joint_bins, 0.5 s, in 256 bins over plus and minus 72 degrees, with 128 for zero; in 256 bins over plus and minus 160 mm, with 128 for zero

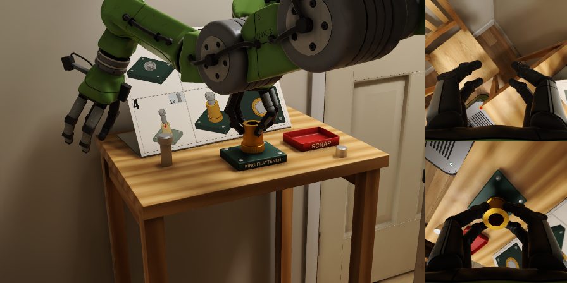R joints -24 4 67 23 38 -115 22, 530 -1 77, 0 0 -100, 76 65 0, 22, tips 20 -18 145, 18 19 145, -18 18 145, -18 -19 146. L joints 11 -21 79 44 135 98 -83, 553 359 116, 28 32 -91, 75 -66 0, 50, tips 18 33 147, 18 -33 147, -18 -33 147, -18 33 147. Torso joints 727. Base. Camera -423 559 448, 85 -41 -34, -44 -90 -3

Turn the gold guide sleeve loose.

128 129 118 141 132 121 28 14 128 128 128 128 128 128 128 128 128 128 128 128 128 128 128 128 128 128 128 101 128 128 128 128 128 128 128 128 128 128 128 128 128 128 128 128
